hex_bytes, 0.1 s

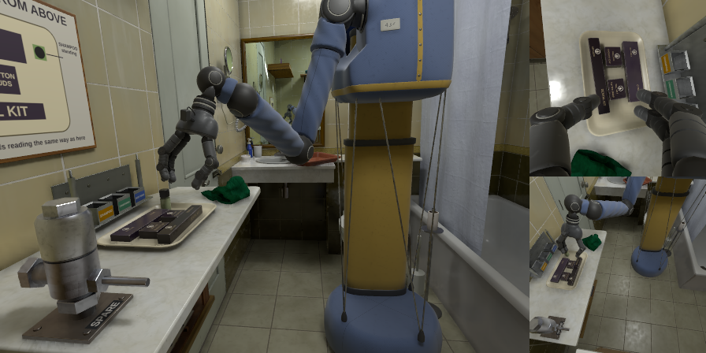R -214 149 723, -29 91 -31, -92 -18 34, 59, tips 0 -41 176, 15 40 178, -15 40 178. Base. Camera 254, -1 21 98, 100 4 0

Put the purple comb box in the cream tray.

7707A17247D587A8659CB800800800800800800800800800800800800
